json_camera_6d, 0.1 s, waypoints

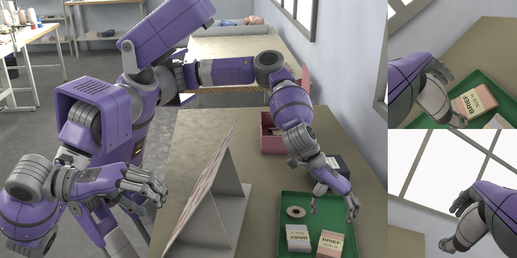R -81 135 728, 77 57 29, 62 -56 -54, 52, tips 15 13 125, 21 80 125, 4 80 126, -13 81 122. L 366 228 1050, 0 94 34, -90 -15 41, 71, tips 15 -4 124, 21 -90 125, 4 -90 125, -12 -90 122. Base. Camera 1579, -5 -90 -43
{"right": {"position": [-0.081, 0.135, 0.728], "rotation": [0.151, -0.594, 0.790, 0.624, -0.562, -0.543], "gripper": 0.052, "thumb": [0.015, 0.013, 0.125], "index": [0.021, 0.080, 0.125], "middle": [0.004, 0.080, 0.126], "ring": [-0.013, 0.081, 0.122]}, "left": {"position": [0.366, 0.228, 1.050], "rotation": [-0.433, 0.311, -0.846, -0.901, -0.148, 0.407], "gripper": 0.071, "thumb": [0.015, -0.004, 0.124], "index": [0.021, -0.090, 0.125], "middle": [0.004, -0.090, 0.125], "ring": [-0.012, -0.090, 0.122]}, "base": [0.000, 0.000, 0.000]}

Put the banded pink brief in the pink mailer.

{"right": {"position": [-0.082, 0.134, 0.728], "rotation": [0.150, -0.595, 0.790, 0.623, -0.563, -0.543], "gripper": 0.052, "thumb": [0.015, 0.013, 0.125], "index": [0.021, 0.081, 0.125], "middle": [0.004, 0.081, 0.126], "ring": [-0.013, 0.081, 0.122]}, "left": {"position": [0.370, 0.244, 1.045], "rotation": [-0.430, 0.301, -0.851, -0.903, -0.141, 0.407], "gripper": 0.071, "thumb": [0.015, -0.004, 0.124], "index": [0.021, -0.090, 0.125], "middle": [0.004, -0.091, 0.125], "ring": [-0.012, -0.090, 0.121]}, "base": [0.000, 0.000, 0.000]}
